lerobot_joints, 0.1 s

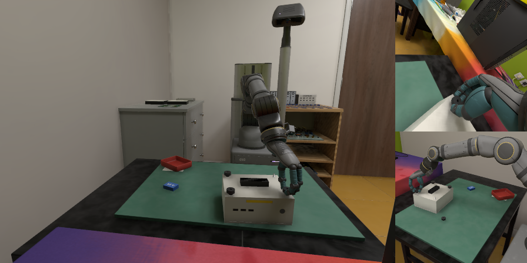R joints 8 46 14 63 5 37 -26, 669 56 765, 0 0 -100, 93 37 0, 14, tips 13 26 104, 20 53 105, 6 52 105. Torso joints 337. Base. Camera 1182 -65 1010, -96 -19 -21, -20 98 0
{"j1.pos": 7.7, "j2.pos": 46.2, "j3.pos": 14.3, "j4.pos": 62.7, "j5.pos": 5.4, "j6.pos": 37.4, "j7.pos": -25.7, "grip.pos": 17, "thumb_x.pos": 12.8, "thumb_y.pos": 26.1, "thumb_z.pos": 103.8, "index_x.pos": 20.4, "index_y.pos": 53.3, "index_z.pos": 105.0, "middle_x.pos": 5.6, "middle_y.pos": 52.3, "middle_z.pos": 105.1, "t1.pos": 336.9, "forward.pos": 0.0, "left.pos": 0.0, "turn_left.pos": 0.0}

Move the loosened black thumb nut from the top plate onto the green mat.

{"j1.pos": 7.6, "j2.pos": 46.1, "j3.pos": 14.3, "j4.pos": 62.4, "j5.pos": 5.3, "j6.pos": 37.9, "j7.pos": -25.6, "grip.pos": 0, "thumb_x.pos": 13.8, "thumb_y.pos": 34.4, "thumb_z.pos": 101.4, "index_x.pos": 19.2, "index_y.pos": 50.0, "index_z.pos": 104.1, "middle_x.pos": 5.4, "middle_y.pos": 48.5, "middle_z.pos": 103.3, "t1.pos": 336.9, "forward.pos": 0.0, "left.pos": -0.1, "turn_left.pos": 0.0}
